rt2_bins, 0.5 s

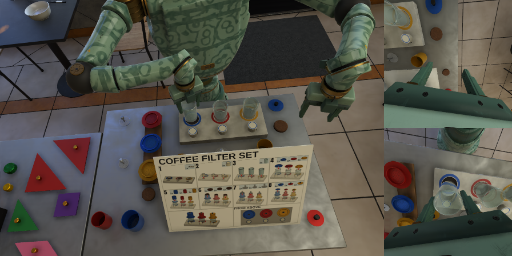R 336 -125 122, 0 0 -100, -18 98 0, 58. L 543 241 197, -1 0 -100, 47 88 -1, 72. Base. Camera 867 -176 838, -52 5 -85, 24 97 -9

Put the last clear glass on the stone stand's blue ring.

0 125 131 112 128 128 128 134 128 128 128 128 128 128 88 128 128 128
